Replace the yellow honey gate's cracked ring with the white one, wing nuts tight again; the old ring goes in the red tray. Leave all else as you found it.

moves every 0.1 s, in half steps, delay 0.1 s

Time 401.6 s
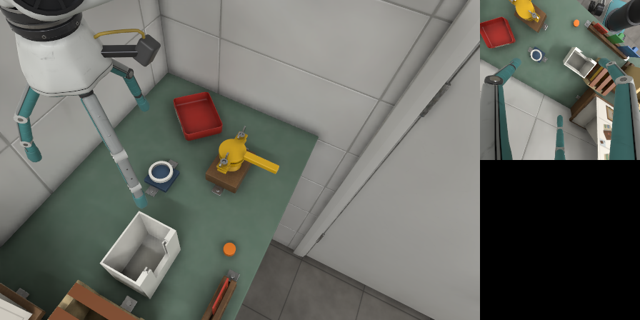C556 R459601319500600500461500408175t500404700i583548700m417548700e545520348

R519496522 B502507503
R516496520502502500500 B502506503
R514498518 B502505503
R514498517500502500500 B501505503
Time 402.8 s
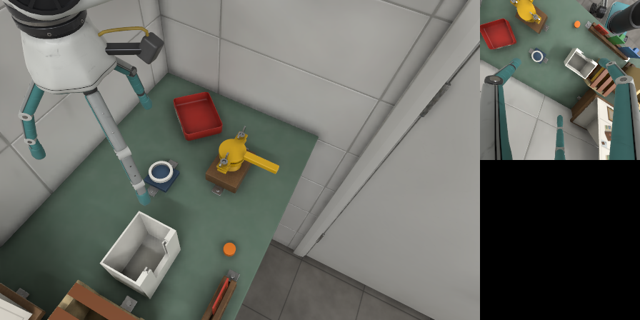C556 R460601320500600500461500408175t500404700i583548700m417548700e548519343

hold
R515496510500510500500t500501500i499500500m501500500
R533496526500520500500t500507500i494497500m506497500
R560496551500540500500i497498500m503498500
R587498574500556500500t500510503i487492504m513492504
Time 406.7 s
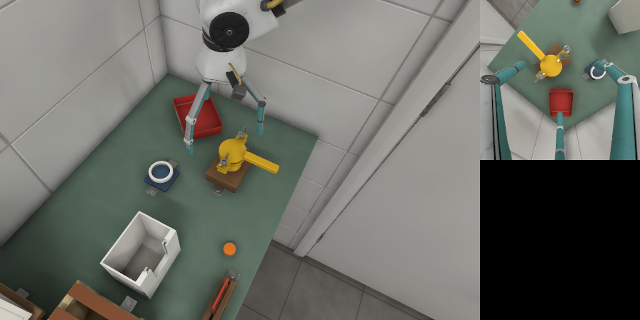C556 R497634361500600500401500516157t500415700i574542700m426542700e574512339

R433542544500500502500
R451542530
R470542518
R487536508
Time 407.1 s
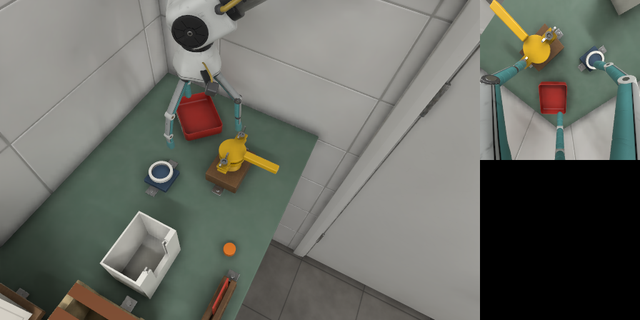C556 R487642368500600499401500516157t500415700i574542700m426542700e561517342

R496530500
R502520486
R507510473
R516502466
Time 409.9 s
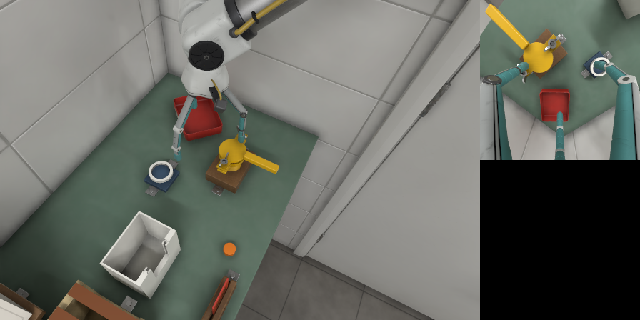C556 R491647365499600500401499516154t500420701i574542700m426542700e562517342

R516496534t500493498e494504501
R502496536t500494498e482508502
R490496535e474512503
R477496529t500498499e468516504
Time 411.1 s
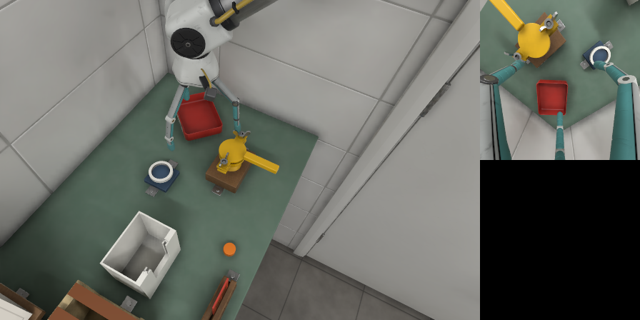C556 R486646370500600500401500513159t500412699i574542700m426542700e557519343

R528496465t500502501
R538496481t500497499
R542498495t500495499
R540498512t500494498
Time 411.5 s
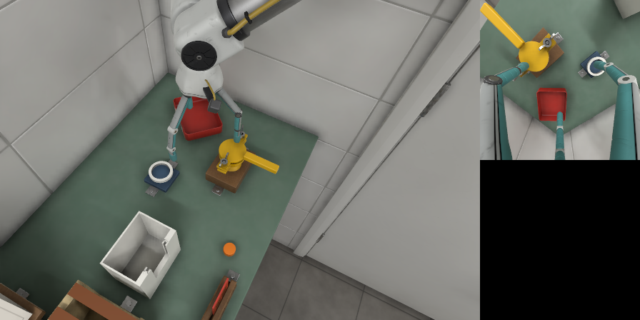C556 R489646364499600500401499515154t500420701i574542700m426542700e561518342

R533498522t500492498
R524498529
R512498535t500493498
R500496536t500494498
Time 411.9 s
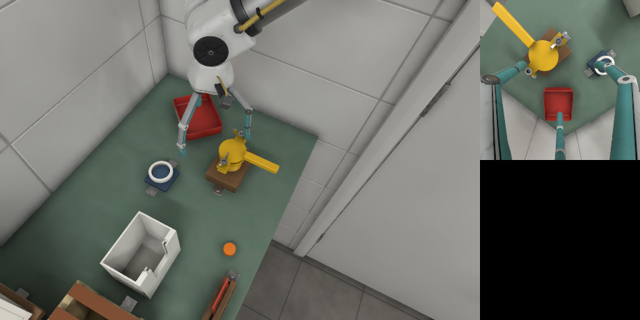C556 R493646367499600500401500516157t500415700i574542700m426542700e563517342

R486496534
R474496523
R469496510t500501501
R474496501t500504502
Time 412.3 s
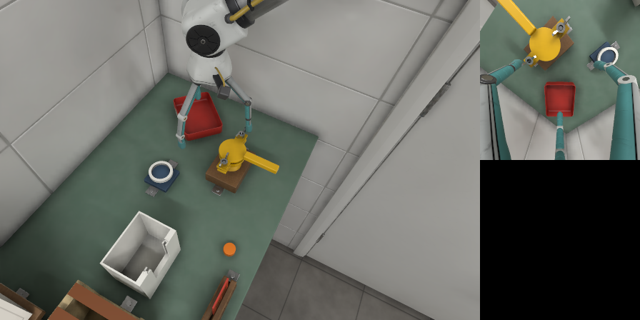C556 R492646372500600500401500516162t500408697i574542700m426542700e561518342

Rt500507502
Rt500509502
Rt500509502
Rt500508502
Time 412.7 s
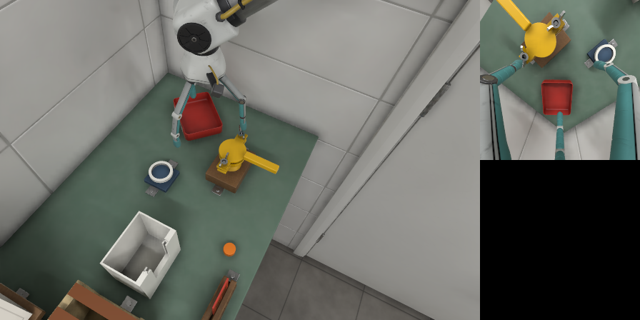C556 R489646373500600500401500516160t500411698i574542700m426542700e559519343

hold
Rt500506502
hold
hold
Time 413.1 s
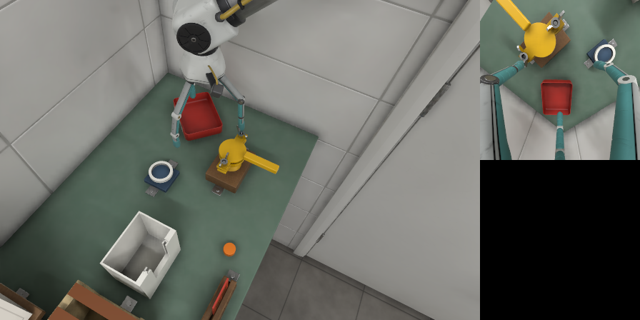C556 R489646373500600500401500516158t500414700i574542700m426542700e559519343

Rt500505501
hold
hold
hold
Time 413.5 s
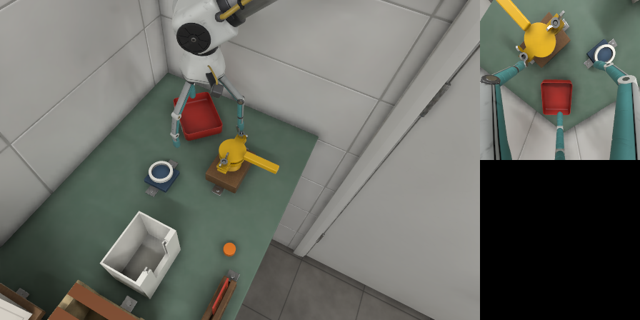C556 R489646373500600500401500516157t500416700i574542700m426542700e559519343

hold
R498494496t500503500
R500482496
R497468492
R490460479t500502501
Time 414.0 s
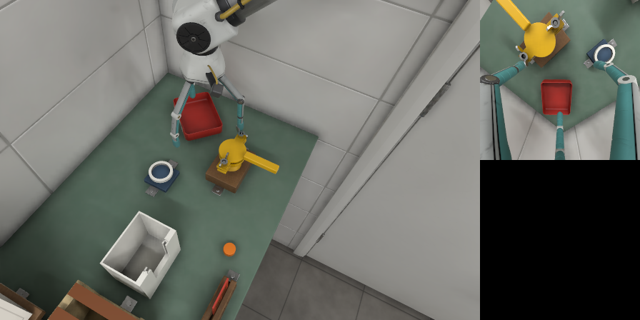C556 R489646373500600500401500516156t500416700i574542700m426542700e559519343

R481462460
R463472428t500501501
R449484405t500498500
R444496396t500497499
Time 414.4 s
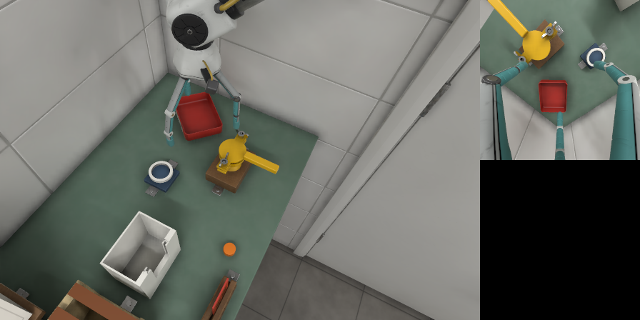C556 R486640368499600500401499516155t500418700i574542700m426542700e561517342

R449504403
R461516426
R476528450
R487534473
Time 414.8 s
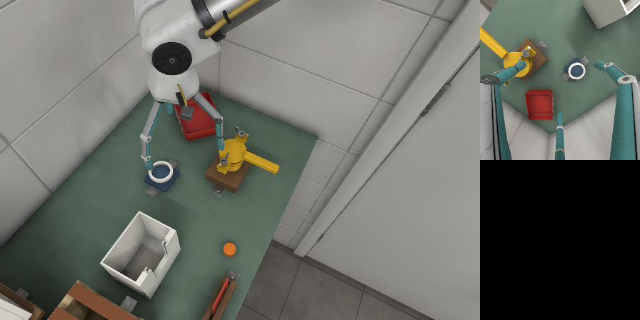C556 R478641354500600500401500516157t500415700i574542700m426542700e556519343

R496534484
R502522482
R507510473
R514502468
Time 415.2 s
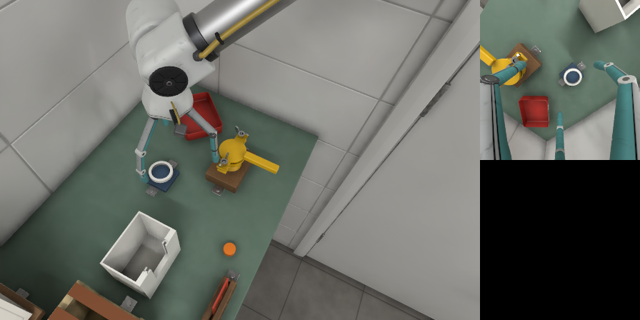C556 R476646350500600500401500516157t500415699i574542700m426542700e552521343

R525498471
R534498480
R539498489
R538498502t500497500
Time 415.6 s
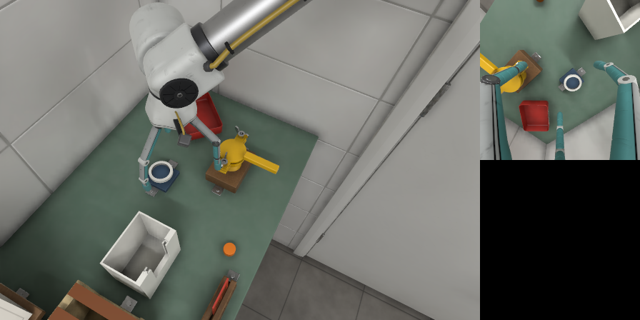C556 R478647346500600500401500516156t500417700i574542700m426542700e554521343

R536498514t500495499
R529498523t500494499
R520498532t500494499
R508496535t500495499
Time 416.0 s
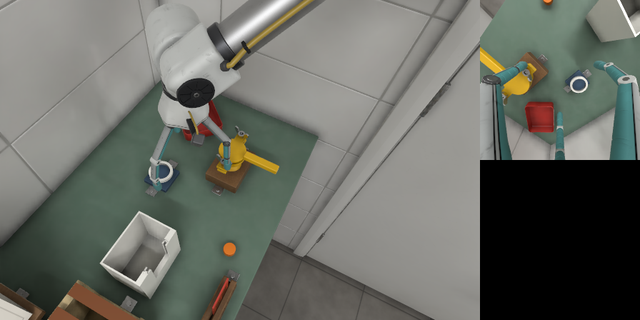C556 R482647346499600500401499516156t500417700i574542700m426542700e558519343

R496496537t500495499
R483496530t500498499
R472496523t500500499
R465496512t500502500
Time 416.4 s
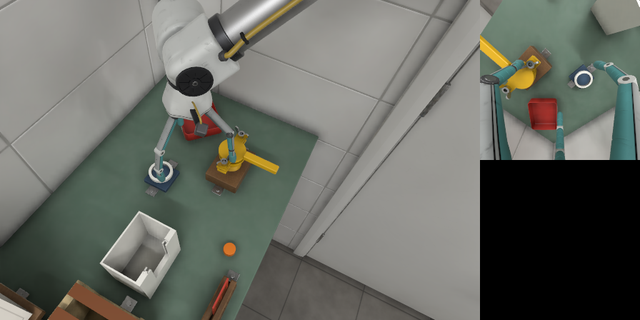C556 R483647352500600500401500516161t500410699i574542700m426542700e557519343

R462496500t500504501
R464494486t500506501
R469494473t500508502
R478494464t500508502
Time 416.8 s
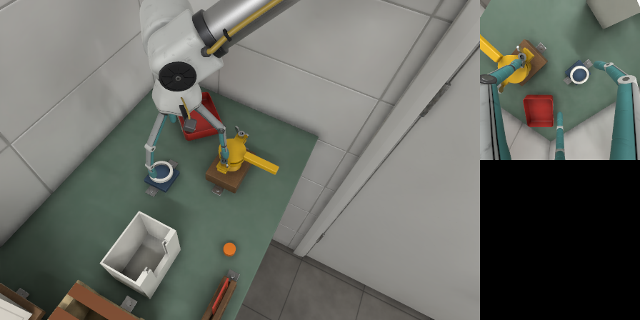C556 R479647354500600500401500516161t500408698i574542700m426542700e554521343

R489496457t500507502
R503496457
R517496458t500504501
R531496470t500500499
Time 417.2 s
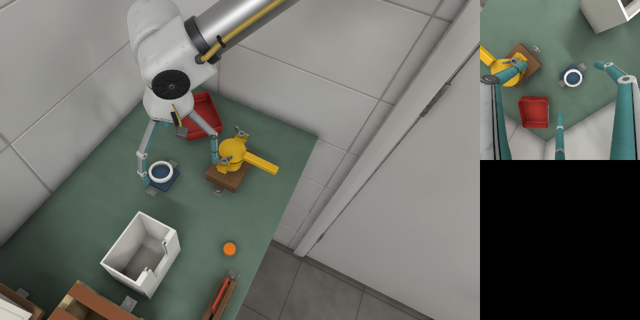C556 R476647349500600500401500515155t500418700i574542700m426542700e552521343

R538496481t500498500
R540498497t500495499
R537498508t500493499
R530498519t500492499
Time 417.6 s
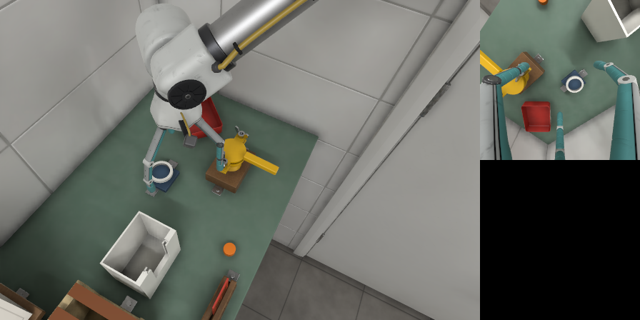C556 R480647345499600500401499515153t500421701i574542700m426542700e556520343

R523498528t500492499
R514496535t500493498
R502496536
R490496531t500496498
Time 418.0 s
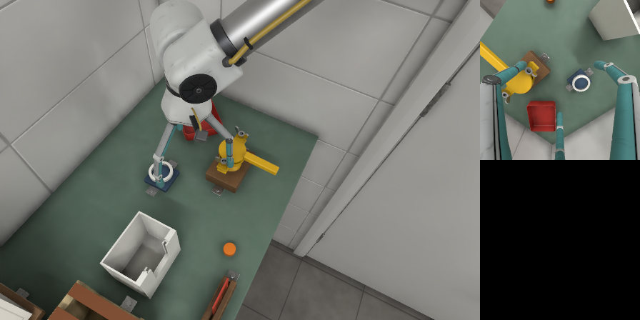C556 R484647349500600500401500516157t500415700i574542700m426542700e558518343

R478496523
R479498512t500501501
R485496506t500504502
Rt500506502
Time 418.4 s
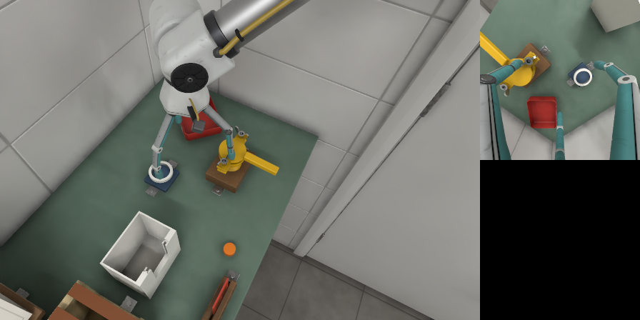C556 R482647353500600500401500516162t500408697i574542700m426542700e556519343

Rt500508502
Rt500508502
Rt500508502
R500498496t500507502
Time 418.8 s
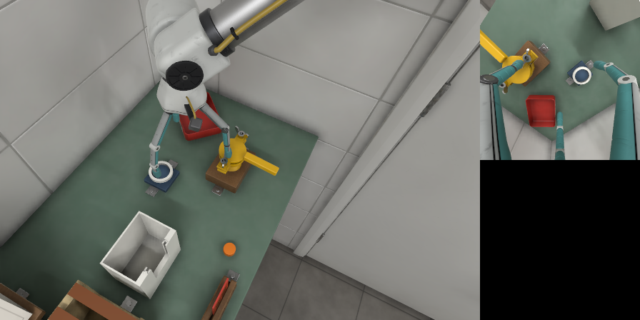C556 R481647354500600500401500516160t500411699i574542700m426542700e556519343

Rt500506501
Rt500506501
hold
hold
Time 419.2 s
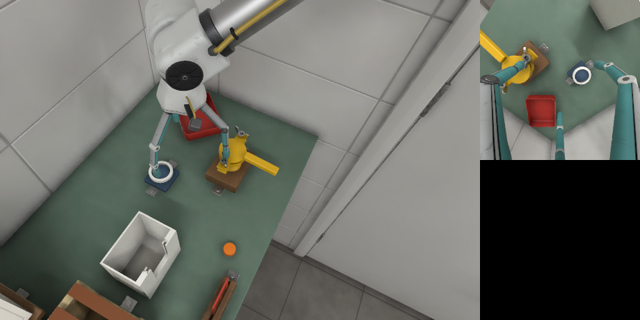C556 R481647354500600500401500516157t500415700i574542700m426542700e556519343

hold
hold
R498498496t500503501
R489498495
R479498492
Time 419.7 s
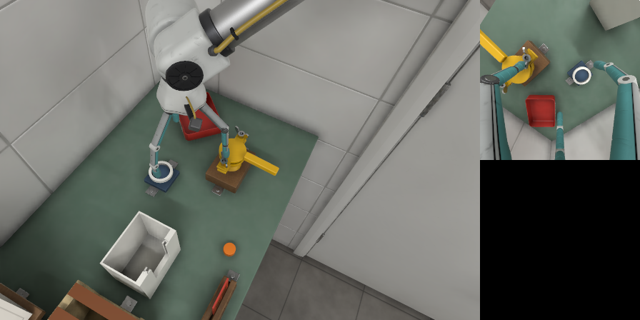C556 R481647354500600500401500516157t500415700i574542700m426542700e556519343

R472496485
R471496479
R476496471
R486498463
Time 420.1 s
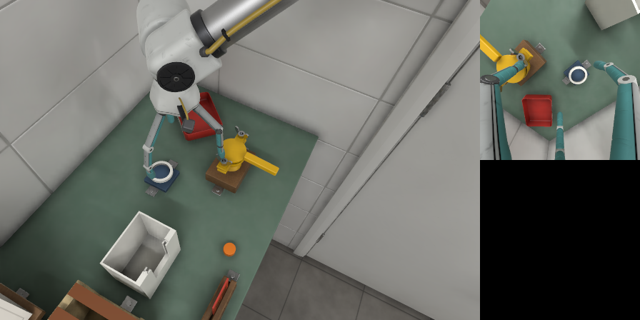C556 R478647353500600500401500515157t500414700i574542700m426542700e554521343

R499498460
R514498460t500501500
R528496467t500499500
R538496478t500497499
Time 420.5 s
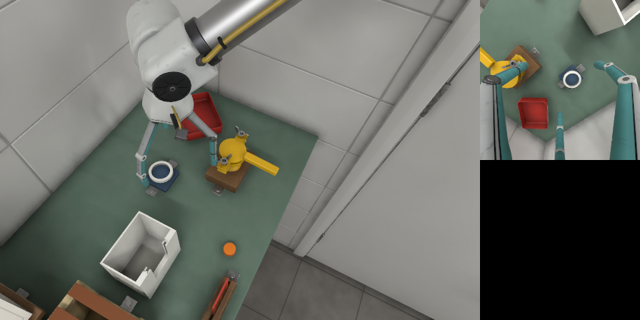C556 R476647348500600500401500515154t500419701i574542700m426542700e553521343

R541498493t500495499
R541498505t500494499
R534498518t500492498
R527498527t500492498
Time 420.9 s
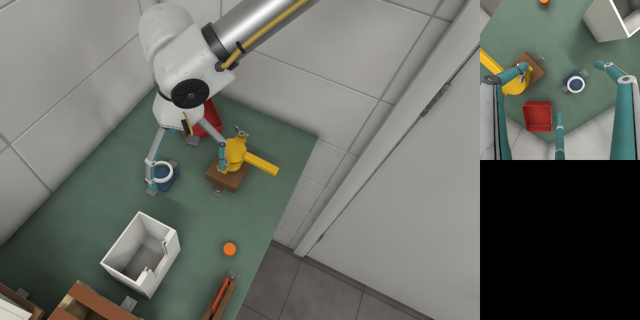C556 R481646346499600500401499516154t500420701i574542700m426542700e557519343

R516498534t500493498
R502496538
R490496535t500496499
R477496529
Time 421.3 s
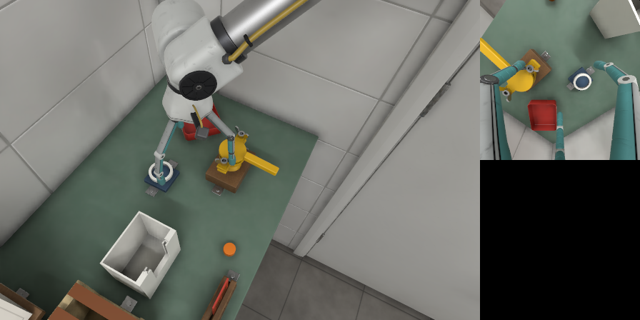C556 R484647350500600500401500516159t500412699i574542700m426542700e558518343

R468496518t500501500
R462496504t500503501
R463496490t500505502
R467496478t500507502
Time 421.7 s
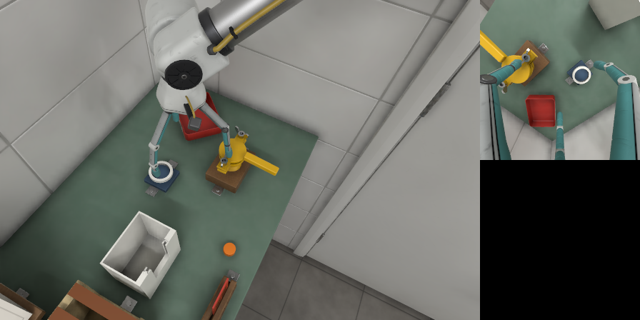C556 R480647354500600500401500516162t500408698i574542700m426542700e555520343

R476496467t500508502
R487496457
R501496456t500507501
R515498456
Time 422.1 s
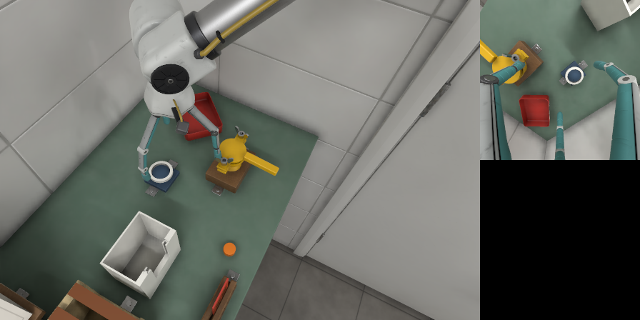C556 R476646351500600500401500515158t500414699i574542700m426542700e552521343

R528498467
R538498478t500499500
R541498493t500496500
R541498505t500495500
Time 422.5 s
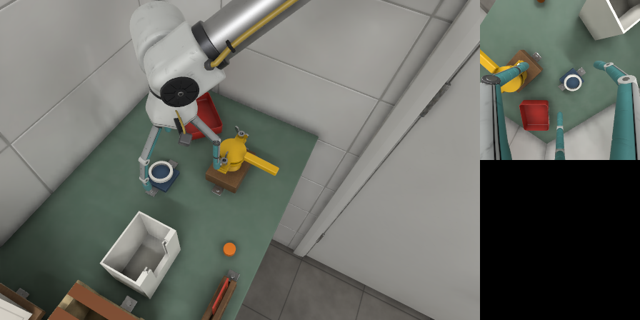C556 R478646346499600500401499515153t500420700i574542700m426542700e555520343

R534498518t500493499
R527498527t500493498
R514496535t500493498
R502496538t500493498
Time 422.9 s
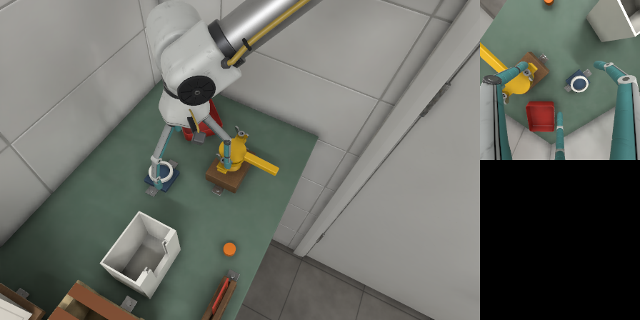C556 R483646347499600500401500516155t500418701i574542700m426542700e558518343

R490496533
R479496525
R480490514
R487480508t500503501
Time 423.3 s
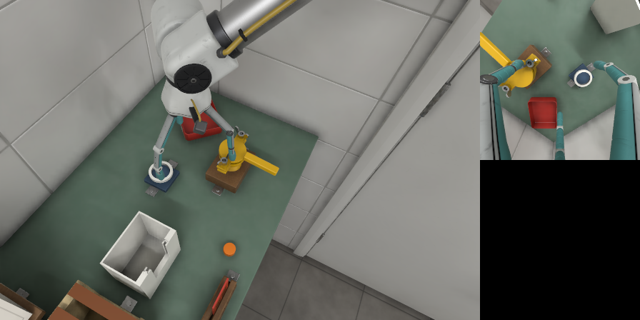C556 R483646352500600500401500516161t500409698i574542700m426542700e557518343

R494468503t500505501
R498460500t500506502
R498468498t500506502
Rt500506502
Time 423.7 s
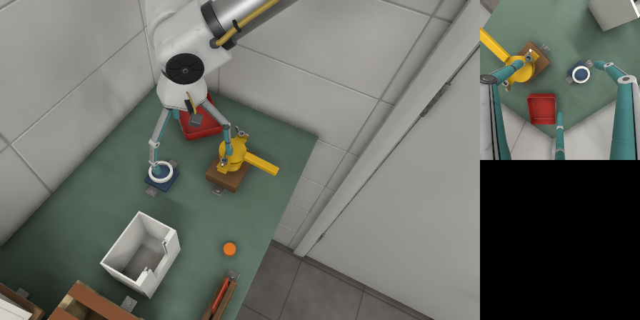C556 R481643354500600500401500516160t500410698i574542700m426542700e558518343

Rt500502500
hold
Rt500499500
Rt500499500
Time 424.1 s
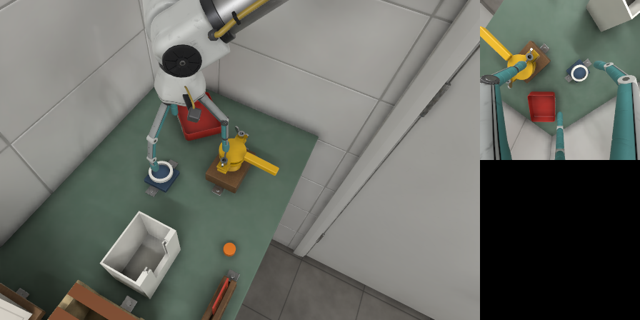C556 R481641354500600500401500516157t500415700i574542700m426542700e558517343

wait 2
R511494495500514500500t500505500i496498500m504498500
R521490492500528500500t500510500i491495500m509495500
R529490489500540500500t500511500i490495500m510495500
R533492486500546500500t500511500i491495500m509495500
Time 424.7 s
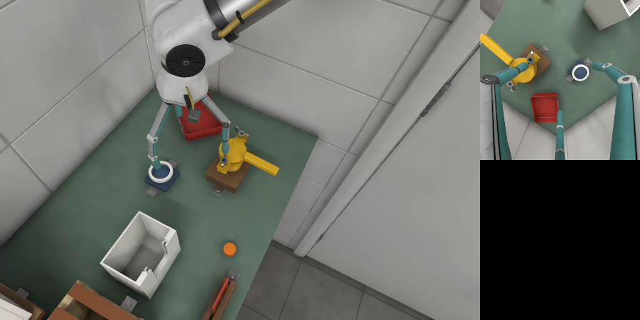C556 R482640353500600500403500524143t500422700i567539700m433539700e559517343

R535494486500548500500t500511500i490494500m510494500e524492497
R534496484500548500500t500511500i491494500m509494500e528494497
R535496486500550500500t500511500i491494500m509494500
R537496486500550500500t500511500i490494500m510494500
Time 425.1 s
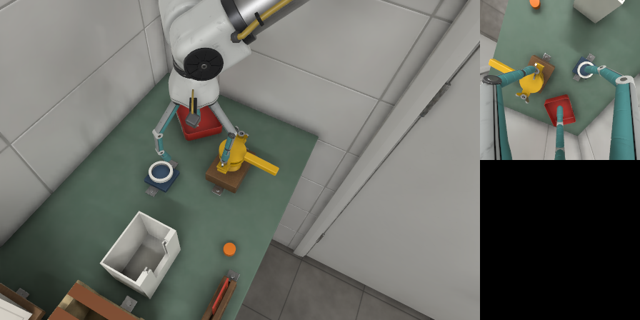C556 R487640351500600500412500548115t500436700i556532700m444532700e563515342

R537498486500548500500t500511500i490494500m510495500
R537498486500548500500t500511500i490494500m510494500
R535498486500548500500t500511500i490494500m510494500
R534498484500548500500t500512500i490494500m510494500
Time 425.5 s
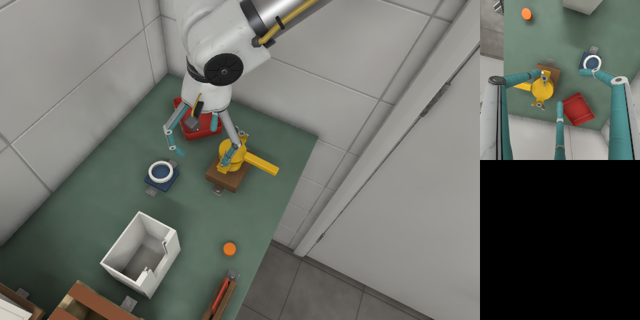C556 R493640349500600500429500570087t500451700i543525700m456525700e567513341

R535500486500548500500t500512500i489494500m511494500
R534502484500548500500t500512500i489494500m511494500
R533506486500550500500t500513500i489494500m511494500
R531512488500548500500t500502499i498499499m502499499
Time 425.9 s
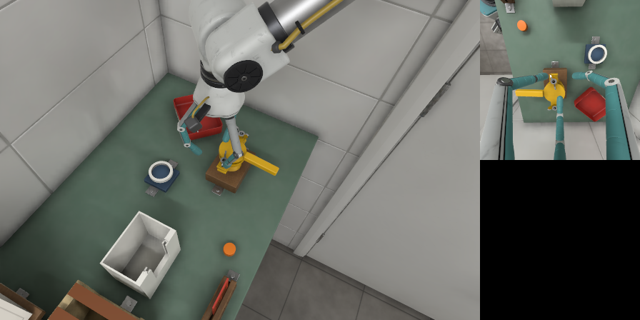C556 R498640347500600500450500586056t500466700i530517700m470517700e571510340

R521520490500534500500t500511497i486492496m514492496
R513526492500520500500t500503500i497499500m502499500
R506528495i497499501m503498501
R502526498t500507499i491495499m509495499
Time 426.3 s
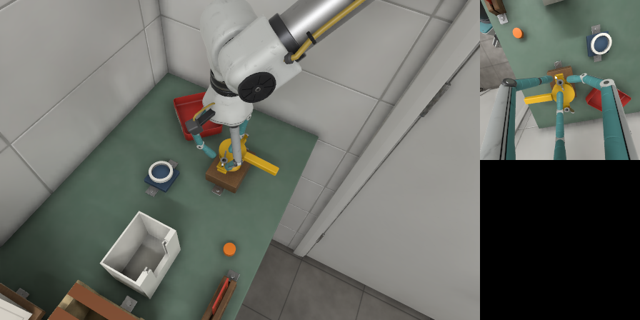C556 R501644346500600500466500594036t500475699i521512698m478512698e571510340

Rt500499500i501500500m500500501
R502508498
hold
hold
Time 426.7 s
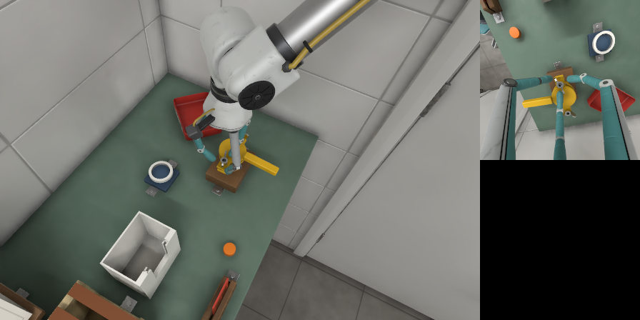C556 R501647346500600500467500594037t500474699i522512699m479512700e570511340

hold
Rt500502500i499499500m503498499
Rt500504500i497498500m505497499
Rm505497500
Rt500504500i497498500m504498500
Rt500504500i497498500m504498500
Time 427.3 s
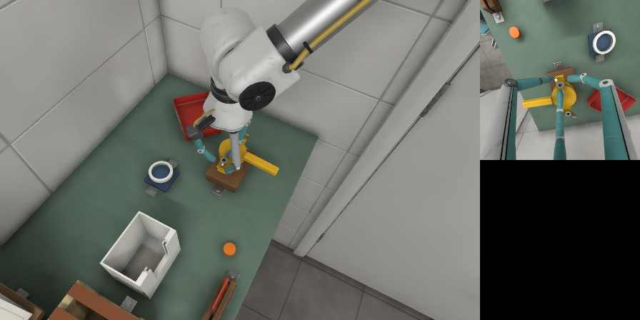C556 R501647346500600500467500594032t500477699i520511699m482510699e569511340

Rt500504500i497498500m504498500
Rt500504500i497499500m504498500
Rt500504500i497499500m504498500
Rt500504500i497499500m504498500
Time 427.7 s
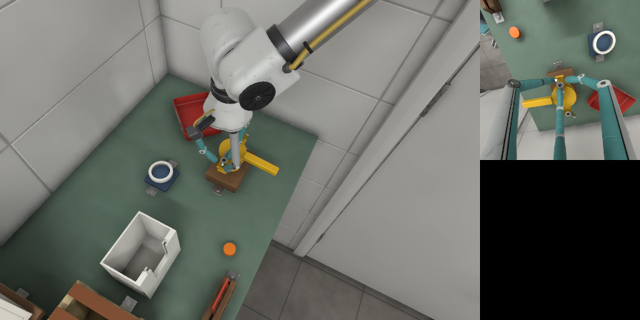C556 R501647346500600500467500594022t500482699i517509699m486508699e569511340

Rt500504500i497498501m504497500
Rt500504501i497498501m505497500
Rt500504500i497498500m501500499
Rt500499500i495497500
